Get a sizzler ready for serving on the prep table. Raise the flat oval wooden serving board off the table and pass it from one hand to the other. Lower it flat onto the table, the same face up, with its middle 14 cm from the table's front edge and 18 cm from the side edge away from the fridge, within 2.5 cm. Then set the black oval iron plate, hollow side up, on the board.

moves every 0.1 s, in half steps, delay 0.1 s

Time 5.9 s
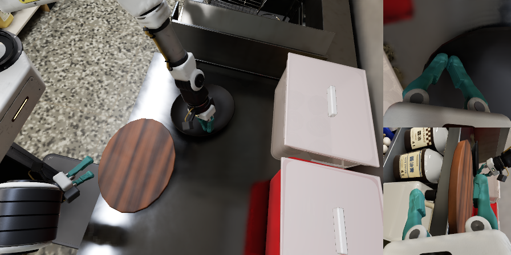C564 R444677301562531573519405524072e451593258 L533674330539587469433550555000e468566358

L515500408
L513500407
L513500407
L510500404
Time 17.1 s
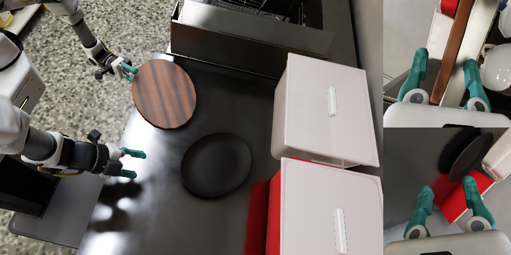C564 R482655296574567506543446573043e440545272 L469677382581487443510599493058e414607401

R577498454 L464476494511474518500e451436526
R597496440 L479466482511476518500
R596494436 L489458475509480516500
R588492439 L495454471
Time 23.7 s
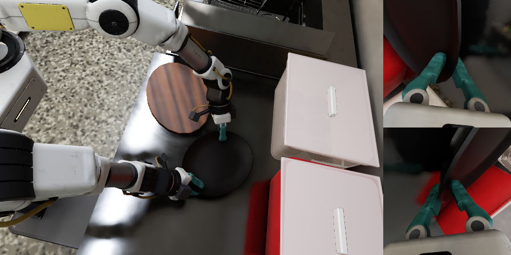C564 R523671285575566504546443568006e451567265 L543672325521581446493556582005e472577349

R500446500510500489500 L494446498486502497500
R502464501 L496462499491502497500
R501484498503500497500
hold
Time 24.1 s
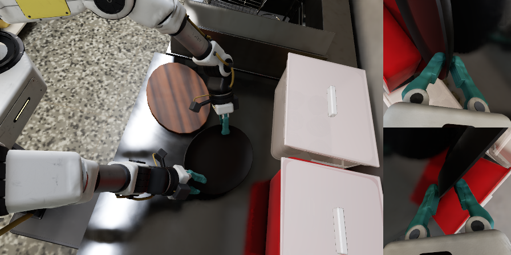C564 R523661285579561508543437564023e450561260 L543662325523576439494564577006e470571353

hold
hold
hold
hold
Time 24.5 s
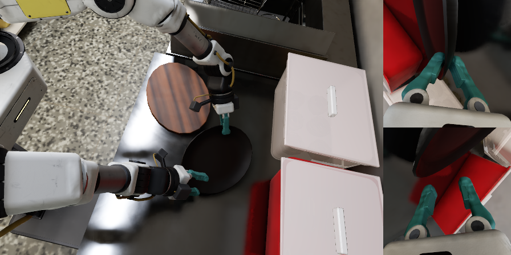C564 R523661285579561508543436564033e450560260 L542662325522576439495563577007e470571353

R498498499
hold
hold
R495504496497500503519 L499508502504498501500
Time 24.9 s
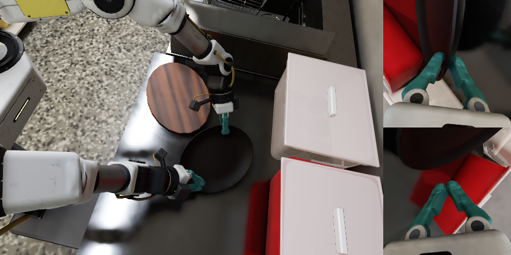C564 R523661285579561508542436564000e450560260 L542661325522576439495564577006e470571353

R492510493492500504500 L498522506508498501500
R490512492490500505500 L498534506510500501500
R491512490489500507500 L498536506512500502500
R490512492491502508500 L498536506515500501500
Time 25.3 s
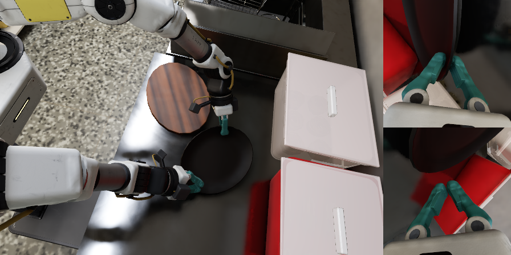C564 R522663284578563505544440567007e449561262 L543666326521579442495560580005e471574351

R489512490491502508500 L498534506513500500500
R488512492492500506500 L497530503510500501500
R490512492490500505500 L496520501508500501500
L496508501506500500500
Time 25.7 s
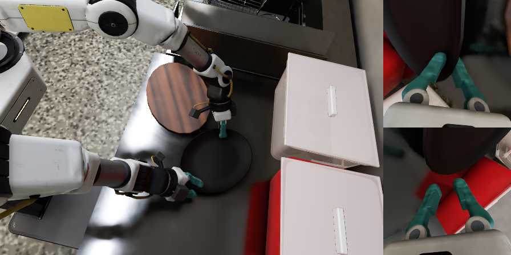C564 R521666283574567500547448571019e449562266 L543674328520584450495552585005e472581348

hold
hold
L496496499
hold
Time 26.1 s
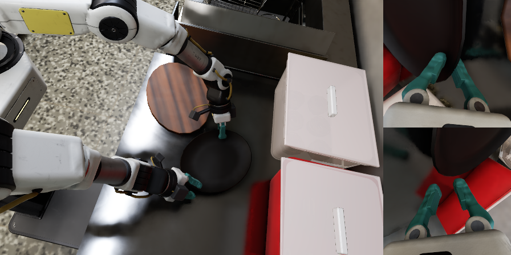C564 R520667282574568499548450572019e449562267 L543676328521585451495551586005e472581347

hold
R496512505500502500500
R495526515500506500500
R499530521500506500500
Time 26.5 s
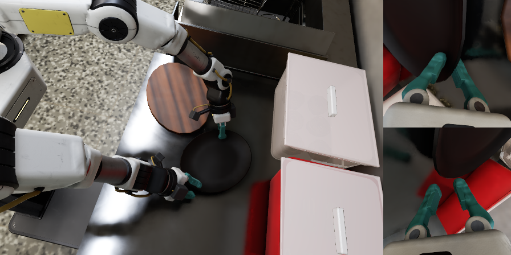C564 R520670284573568497549450571019e449565269 L543676328521585451495551586005e472581347

R506528521500504500500
R507524515
R505518510502502501500
R502508507
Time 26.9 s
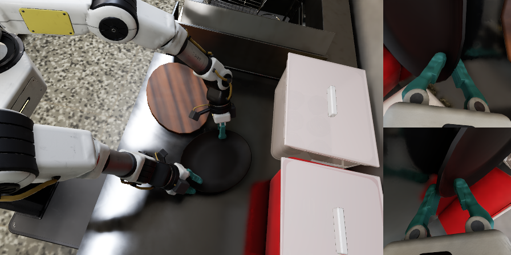C564 R522675287573568496551450570019e449570272 L543676328521585451495551586005e472581347

R499500502500500500500
hold
R497498497500500500481
hold
